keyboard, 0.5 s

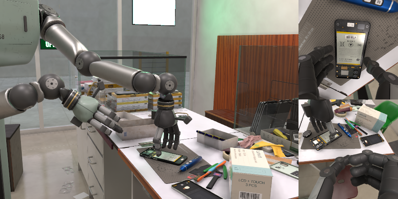R -95 268 856, 81 57 10, 27 -22 -94, 0, tips 0 0 145, 23 11 108, 0 11 108, -23 11 108. L 60 379 990, 0 100 1, -51 0 -86, 64, tips 0 42 145, 23 -40 147, 0 -40 147, -23 -40 147. Camera 417, 0 20 98, 100 -1 0

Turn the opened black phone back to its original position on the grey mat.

L> a1 f14 s1
